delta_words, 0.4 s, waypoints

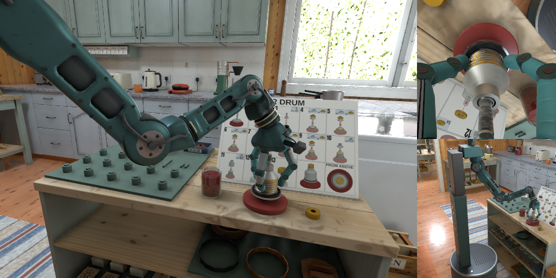R 162 272 555, 0 100 0, -100 0 6, 56, tips 0 -36 153, 31 18 152, -33 19 152. Base. Camera 340, 1 28 96, 100 -3 0

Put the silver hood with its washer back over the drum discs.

R right 0 tipaway 0 open 9t500494500i504503500m497501500
